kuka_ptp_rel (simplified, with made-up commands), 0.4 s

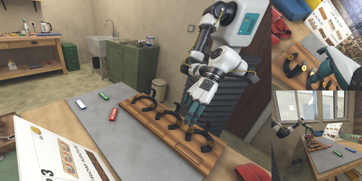R joints 18 22 97 -8 -93 41, 478 -441 138, -8 -8 -99, 68 -74 0, 96, tips 15 -12 123, 23 105 124, 6 106 125, -10 40 66, -21 39 60. Torso joints 442. Base. Camera 828 -712 447, -86 10 -50, 9 99 5

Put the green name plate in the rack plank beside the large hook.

PTP_REL {A1 -0.23, A2 0.56, A3 -0.01, A4 0.69, A5 0.22, A6 0.27}
SET_base({forward -4.4, left -19.5, turn_left -1.75})
